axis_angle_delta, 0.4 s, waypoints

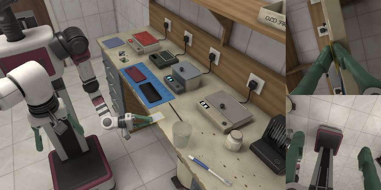R 525 51 326, 0 0 -100, 0 -100 0, 100. L 336 428 2, 41 91 0, 0 0 -100, 0. Camera 974 120 808, -68 30 -67, 44 89 -5

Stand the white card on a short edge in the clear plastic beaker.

right position: 0.0 0.0 0.0
left position: 3.9 0.9 10.9; rotation: -0.89 -0.29 0.34 23.4
